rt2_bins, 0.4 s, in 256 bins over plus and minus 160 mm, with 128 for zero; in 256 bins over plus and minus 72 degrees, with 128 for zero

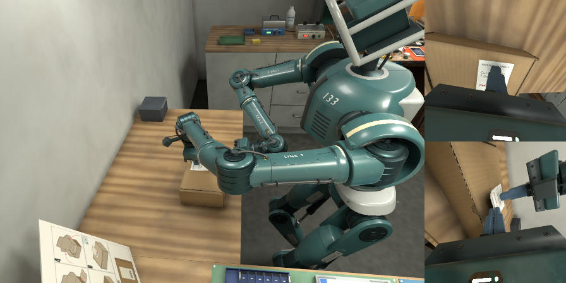R 412 -29 97, 91 -5 -41, 41 -1 91, 0. L 504 -29 88, -2 -20 -98, -5 -98 20, 0. Base. Camera 357 690 798, 9 -76 -65, -100 -8 -4

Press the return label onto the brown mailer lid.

0 128 128 128 128 128 128 255 128 128 123 128 128 128 255 128 128 128
